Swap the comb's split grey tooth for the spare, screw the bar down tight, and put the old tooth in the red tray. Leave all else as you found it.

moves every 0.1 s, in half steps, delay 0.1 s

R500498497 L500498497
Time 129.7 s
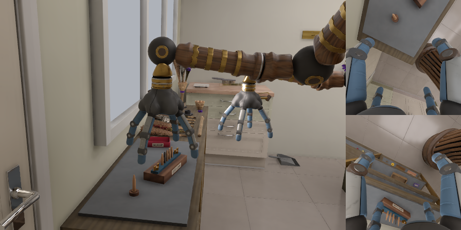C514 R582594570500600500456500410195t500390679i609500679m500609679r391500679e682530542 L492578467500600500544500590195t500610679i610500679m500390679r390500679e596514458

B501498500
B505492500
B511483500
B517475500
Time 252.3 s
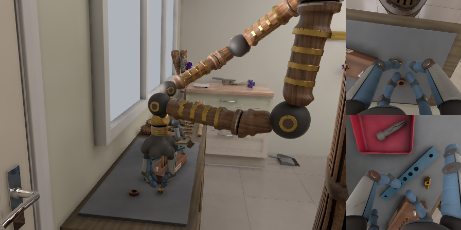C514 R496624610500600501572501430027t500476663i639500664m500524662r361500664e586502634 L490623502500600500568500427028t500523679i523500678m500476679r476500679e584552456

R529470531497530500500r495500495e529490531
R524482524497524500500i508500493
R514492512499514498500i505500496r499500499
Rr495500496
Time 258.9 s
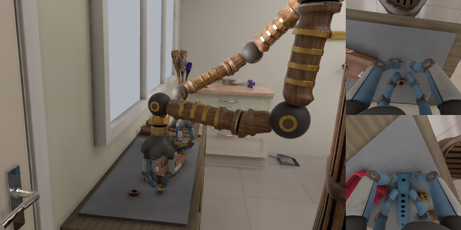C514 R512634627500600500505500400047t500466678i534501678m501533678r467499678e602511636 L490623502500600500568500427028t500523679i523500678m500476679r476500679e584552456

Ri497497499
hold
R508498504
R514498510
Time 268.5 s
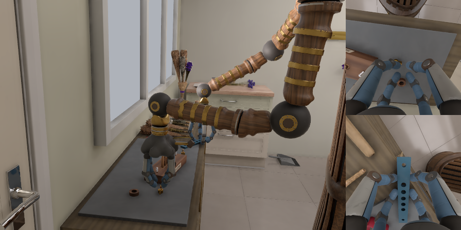C514 R545636661500600500505500400046t500467680i535501680m501534680r466499680e632508649 L490623502500600500568500427028t500523679i523500678m500476679r476500679e584552456

Rt500501496i493497495m498494495r505502495
Rt500503496i491496494m497492494r507503495
Ri492497496m497493496
Rr506504497
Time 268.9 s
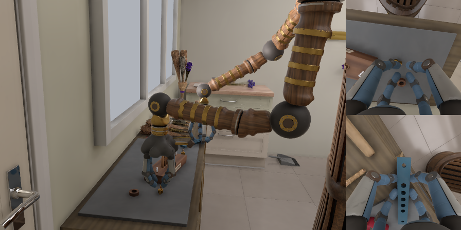C514 R545636661500600500505500400045t500467678i533501678m502532677r467498678e632508649 L490623502500600500568500427028t500523679i523500678m500476679r476500679e584552456

Ri494496497m497495498
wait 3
Ri493495498m496495498r506505498
R499496496
hold
hold
Ri493494497m495495498r506506498
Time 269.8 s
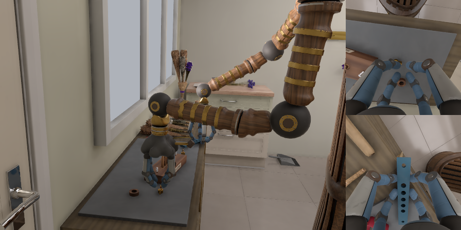C514 R545636660500600500505500400045t500467678i533501678m502532677r467499677e632508649 L490623502500600500568500427028t500523679i523500678m500476679r476500679e584552456

hold
R502494499
R502490499
R500486497
R498482494
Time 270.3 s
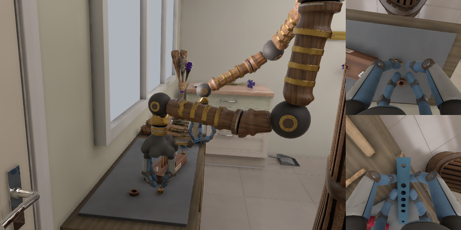C514 R545635661500600500505500400045t500467678i533501678m502532677r467499678e632507650 L490623502500600500568500427028t500523679i523500678m500476679r476500679e584552456

R497482492
R497484492
R497488492
hold
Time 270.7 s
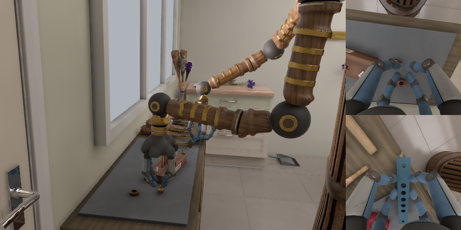C514 R544632660500600500505500400045t500467678i533501678m502532677r467499678e633506651 L490623502500600500568500427028t500523679i523500678m500476679r476500679e584552456

R502496496i493493497m494495498r506507497
hold
hold
R500498497
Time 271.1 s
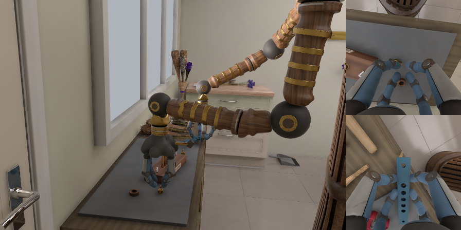C514 R544631659500600500505500400045t500467678i533501678m502532677r467499677e633506651 L490623502500600500568500427028t500523679i523500678m500476679r476500679e584552456

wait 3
R494490492
R487480485
R476466476e481484508
R467456467
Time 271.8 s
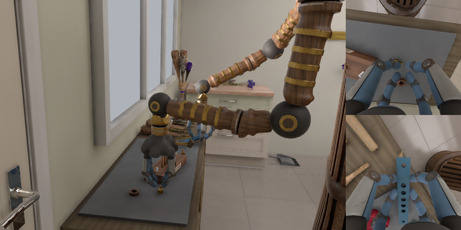C514 R543630658500600500505500400045t500467678i533501678m502532677r467499677e632506651 L490623502500600500568500427028t500523679i523500678m500476679r476500679e584552456

R461450462500498500500
R459448455
R458450447500498500500
R459456438500494500500
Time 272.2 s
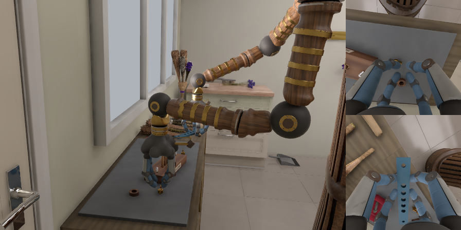C514 R533618649500600500506500400045t500467678i533501678m502532677r467499677e626501653 L490623502500600500568500427028t500523679i523500678m500476679r476500679e584552456

R461468427500490500500e458492495
R464476418500488500500e454496491
R467482411500488500500e455502485
R469484410500488500500e453504482
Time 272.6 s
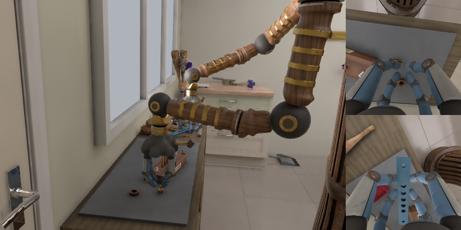C514 R525612633500600500514500401045t500467678i533501678m502532677r467499677e618500652 L490623502500600500568500427028t500523679i523500678m500476679r476500679e584552456

R470486409500486500500e452504480
R470486409498486501500e448504478
R471488410498486501500
R470490411500488500500
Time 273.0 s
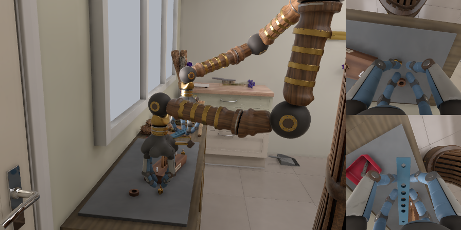C514 R518609614500600500523500403045t500467678i533501678m502532677r467499677e607501647 L490623502500600500568500427028t500523679i523500678m500476679r476500679e584552456

R471492413500490500500
R472494415500490500500
R471496417498492501500
R473500419498492501500
